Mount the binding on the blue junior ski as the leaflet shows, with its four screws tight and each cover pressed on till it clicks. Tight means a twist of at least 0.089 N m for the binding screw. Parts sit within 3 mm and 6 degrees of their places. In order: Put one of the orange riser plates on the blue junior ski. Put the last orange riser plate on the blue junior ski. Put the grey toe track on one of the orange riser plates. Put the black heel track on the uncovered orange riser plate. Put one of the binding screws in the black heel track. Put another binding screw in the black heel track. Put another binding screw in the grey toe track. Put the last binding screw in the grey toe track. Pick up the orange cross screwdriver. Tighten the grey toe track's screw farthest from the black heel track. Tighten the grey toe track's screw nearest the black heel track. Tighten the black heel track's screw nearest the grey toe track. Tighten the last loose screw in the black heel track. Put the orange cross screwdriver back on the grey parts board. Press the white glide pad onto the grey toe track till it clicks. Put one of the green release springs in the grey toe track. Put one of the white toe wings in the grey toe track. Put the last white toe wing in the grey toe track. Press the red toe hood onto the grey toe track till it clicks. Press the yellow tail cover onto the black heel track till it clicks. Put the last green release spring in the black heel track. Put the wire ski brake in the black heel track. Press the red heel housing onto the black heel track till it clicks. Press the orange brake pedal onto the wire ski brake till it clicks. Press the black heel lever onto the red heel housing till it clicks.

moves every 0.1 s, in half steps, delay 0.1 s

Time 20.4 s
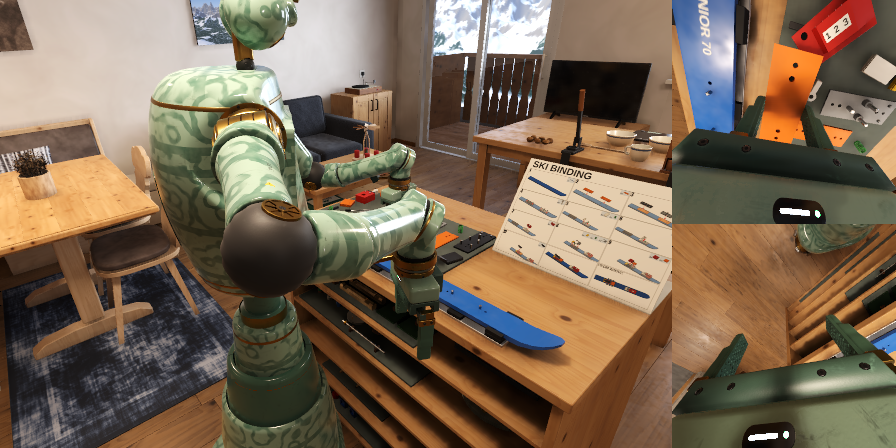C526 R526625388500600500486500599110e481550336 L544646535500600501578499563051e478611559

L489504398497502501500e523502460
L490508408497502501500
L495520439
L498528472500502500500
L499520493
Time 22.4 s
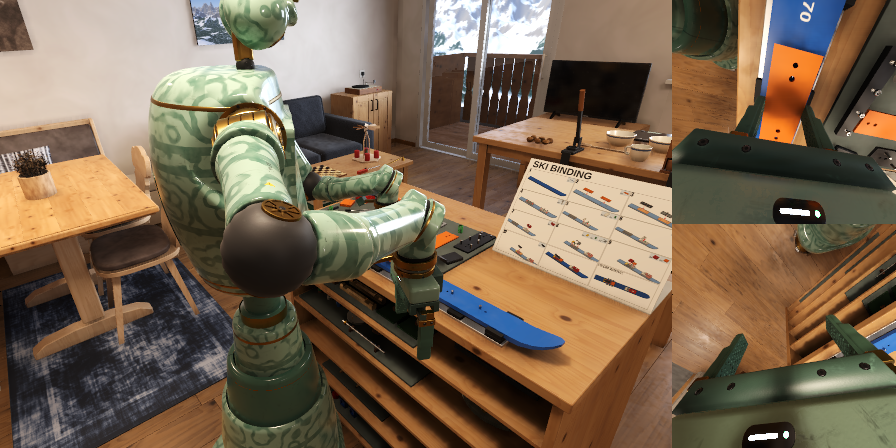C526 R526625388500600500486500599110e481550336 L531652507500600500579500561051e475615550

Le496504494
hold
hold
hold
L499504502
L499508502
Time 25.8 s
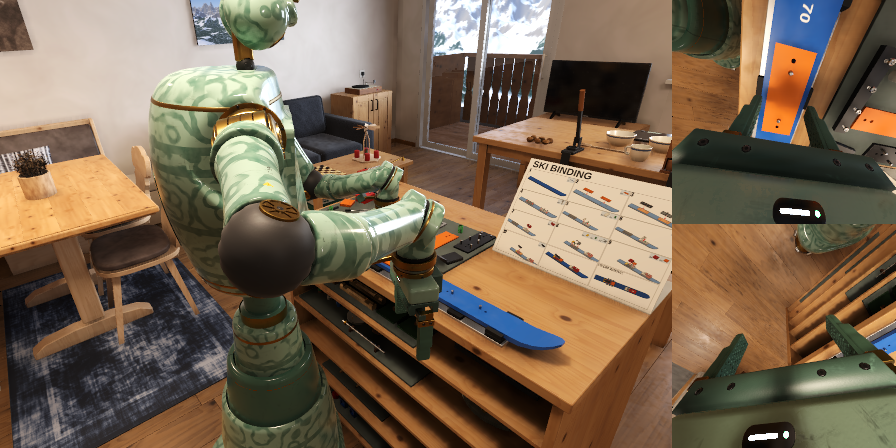C526 R526625387500600500487500599110e479550335 L531650506500600500579500561060e478614551

B500499453
B500499443
B500500435
B501500429
B501499427
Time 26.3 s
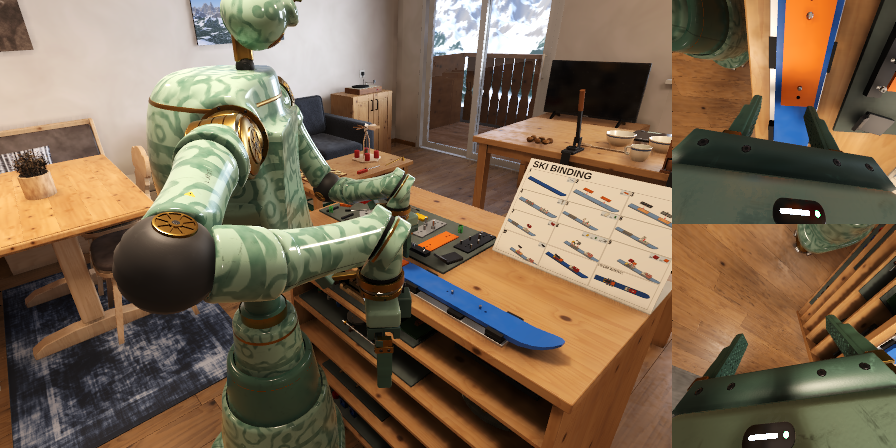C526 R509625374500600500505500600110e454550331 L537650489500600500589500545060e492614543

B500499428
B500499433
B500499440
B500500450
B500500462
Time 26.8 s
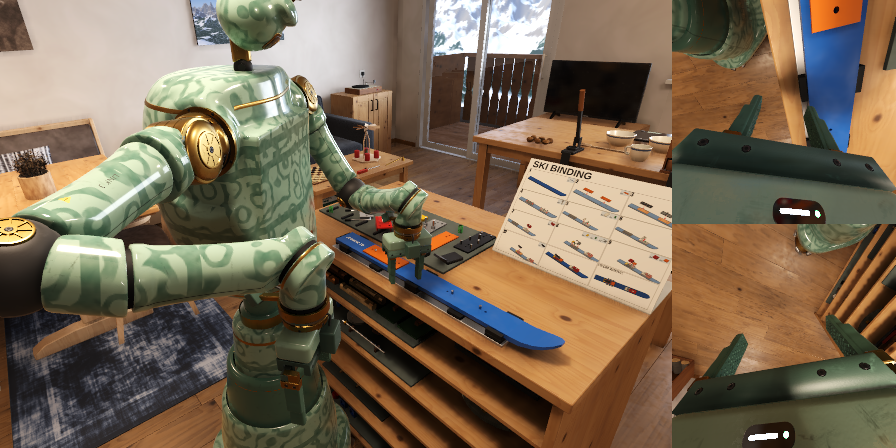C526 R482625360500600500531500595110e418550333 L539650465500600500598500521060e509614528

B500500475
hold
hold
hold
hold
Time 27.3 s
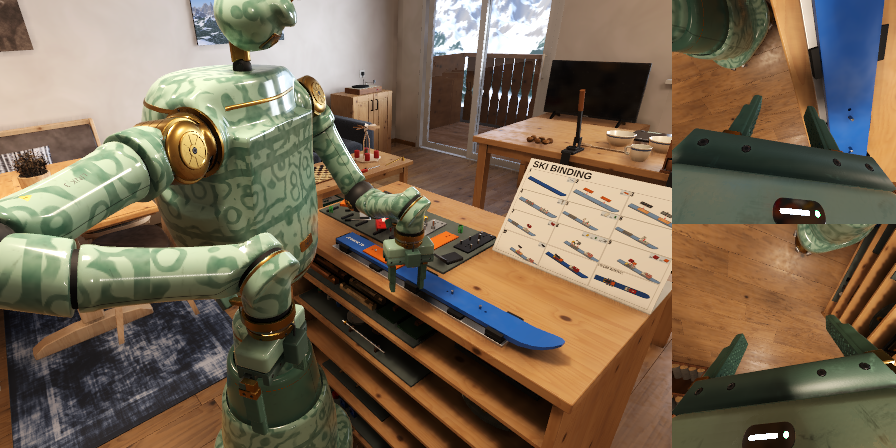C526 R473625357500600500538500592110e407550335 L538650457500600500599500513060e514614523

hold
L507500514500490500503
L516500531500476500500
L526500554500460500500
L533500572500448500500e494496555
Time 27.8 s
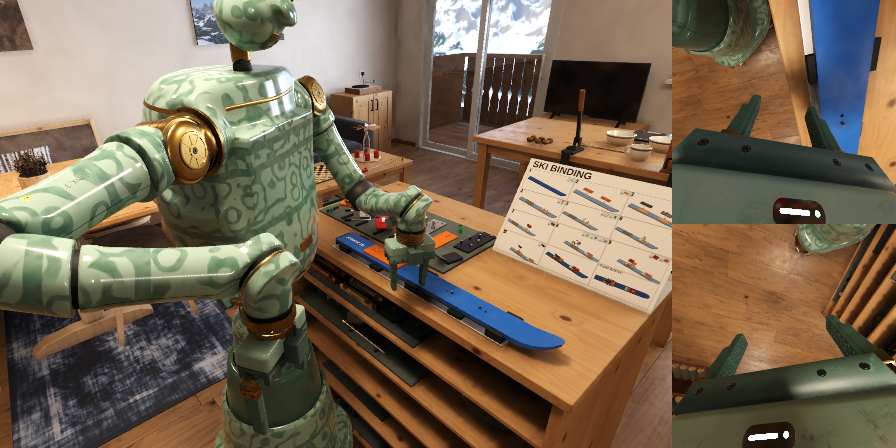C526 R473625357500600500538500593110e408550335 L540650461500600500598500522063e514614526

L540502584500438500500e490496561
L542502587500434500500e492492563
L544500589502434500500e492488561
L544500591502432500500e492486557
L544502591500432500500e490486555
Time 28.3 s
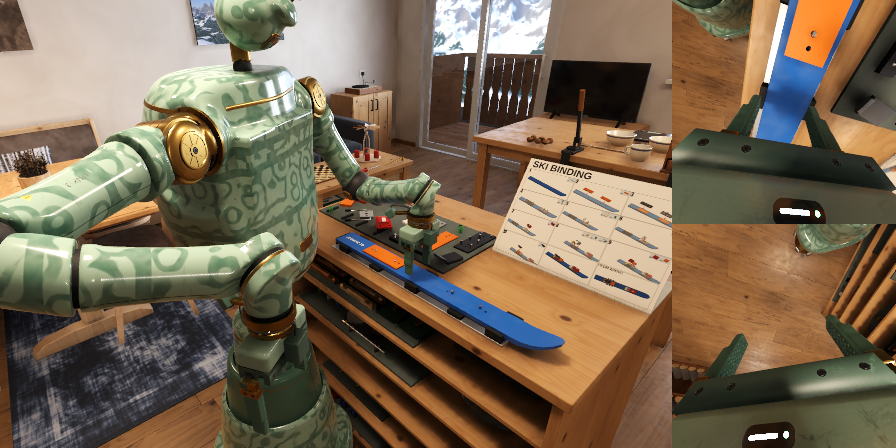C526 R474625357500600500538500593110e408550335 L550650483500600500570500571063e512612542

L544502589500434500500e491486551
L544502589502434500500e491484545
L544502589502432500500e491484541
L544500589500432500500e492484537
L544500589500434500500e494484532
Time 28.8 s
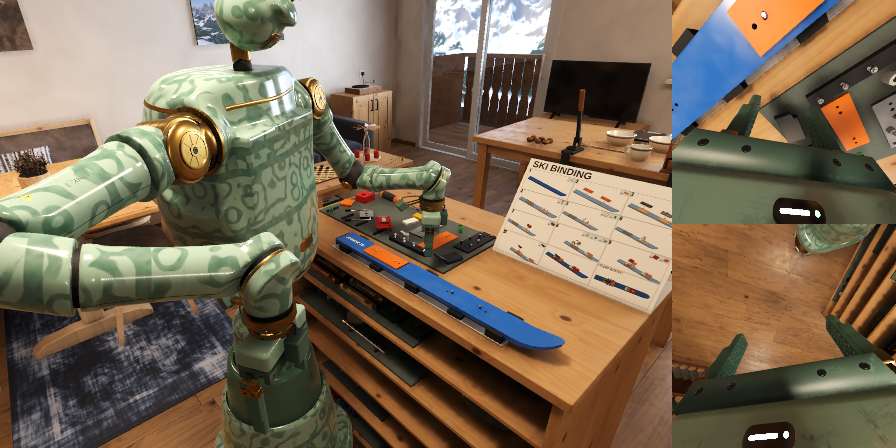C526 R474625357500600500538500593110e408550335 L563651507500600500513500599063e510608555

L544500591502434500500e496484528
L544502589502434498500e499486522
L539506582502438498500e501490516
L535512572502446500500e503494508
L521520547500466500500
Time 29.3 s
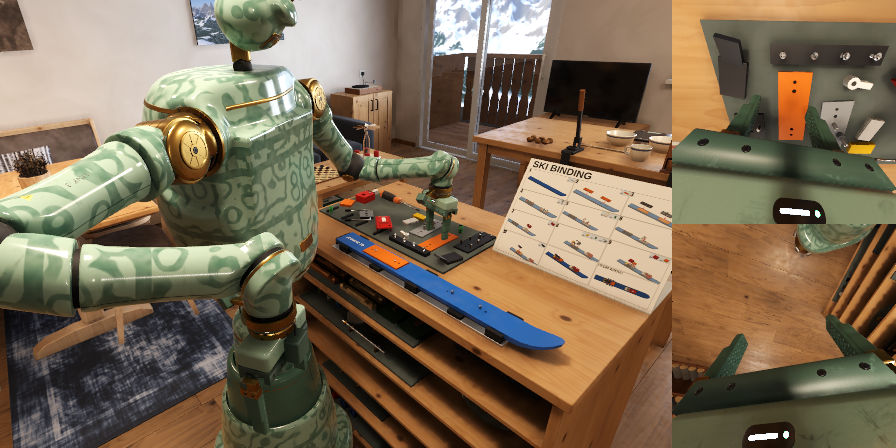C526 R473625357500600500538500593110e408550335 L574651531500600500452500588063e509604562

L509526519500486498500
L502518504
hold
hold
hold
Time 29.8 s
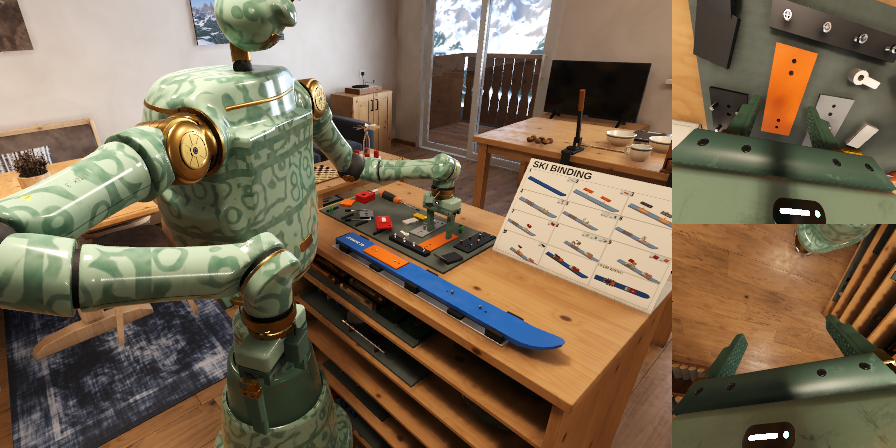C526 R473625357500600500538500593110e408550335 L578656538500600500439501579063e509604562

hold
L498512498
L498526498502502502500
L498530500
L500526500
L500516500
